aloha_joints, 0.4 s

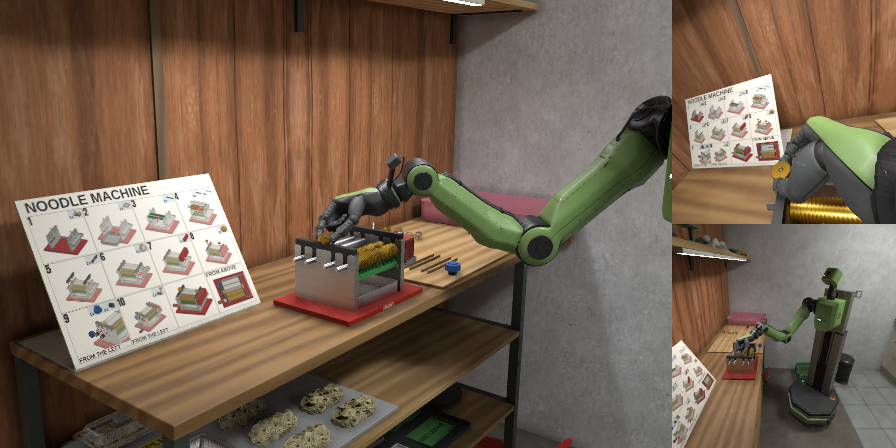R joints 40 7 85 -66 69, 750 -203 158, 61 46 -64, 60 -80 0, 12, tips 14 29 124, 15 67 125, 7 46 62, -10 43 56. Torso joints 627. Base. Camera 912 1072 469, -14 -97 -22, -99 14 0
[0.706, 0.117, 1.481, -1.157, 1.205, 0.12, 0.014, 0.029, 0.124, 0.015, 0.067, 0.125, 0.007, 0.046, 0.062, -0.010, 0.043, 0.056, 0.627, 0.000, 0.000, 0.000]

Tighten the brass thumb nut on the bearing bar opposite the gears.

[0.702, 0.125, 1.491, -1.163, 1.214, 0.00, 0.022, 0.056, 0.114, 0.019, 0.040, 0.115, 0.007, 0.046, 0.062, -0.010, 0.042, 0.057, 0.627, 0.000, 0.000, 0.000]
